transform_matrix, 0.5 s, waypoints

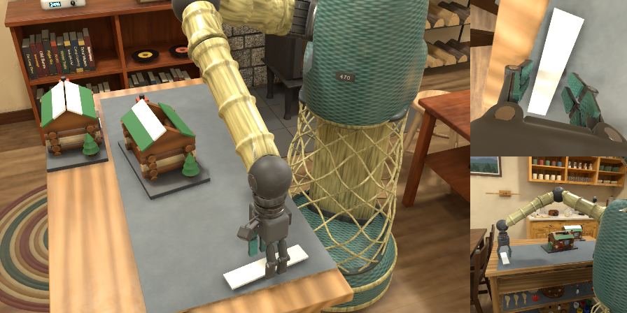R 846 -5 44, 0 0 -100, -62 -78 0, 64. Base. Camera 1559 239 851, -75 -34 -57, -41 91 -1
matrix: 0.783 -0.622 -0.003 0.846 -0.622 -0.783 0.003 -0.005 -0.004 0.000 -1.000 0.044; gripper: 0.064
base: 0.000 0.000 0.000

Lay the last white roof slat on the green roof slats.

matrix: 0.783 -0.622 -0.001 0.847 -0.622 -0.783 0.003 -0.005 -0.003 -0.002 -1.000 0.035; gripper: 0.036
